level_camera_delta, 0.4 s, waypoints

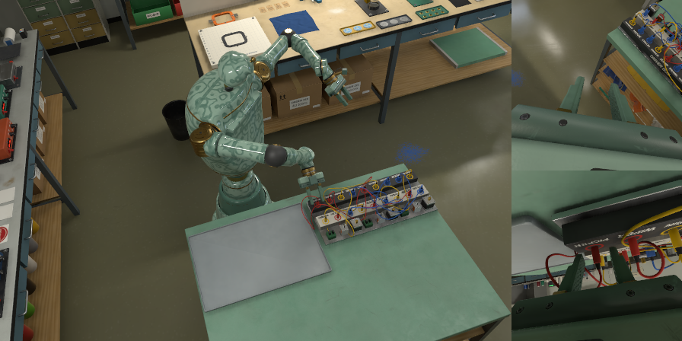R 135 1578 1115, 22 62 -75, 96 0 28, 40. L 322 1399 1576, 59 71 -39, -55 -1 -84, 40. Base. Camera 1640, -7 77 64, 100 9 0

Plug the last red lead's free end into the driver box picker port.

R492465525 L500500500 B500500500
